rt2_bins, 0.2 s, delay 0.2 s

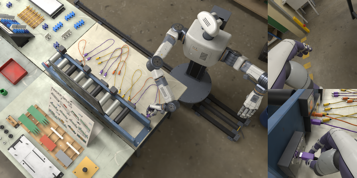R 687 -102 56, 59 -13 -79, -22 -98 0, 1, tips 14 37 124, 16 61 125, 7 45 63, -10 43 56, -22 42 51. L 449 399 418, 0 0 -100, -100 0 0, 96, tips 15 12 123, 21 -106 124, 4 -106 125, -13 -107 122, -28 -104 102. Base. Camera 1171 133 1880, -31 -22 -93, -52 85 -3

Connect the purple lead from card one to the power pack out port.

0 130 129 128 129 128 126 255 128 128 128 128 128 128 128 128 128 128 128 128 128 128 128 128 128 128 128 128 128 0 128 128 128 128 128 128 128 128 128 128 128 128 128 128 128 128 128 128
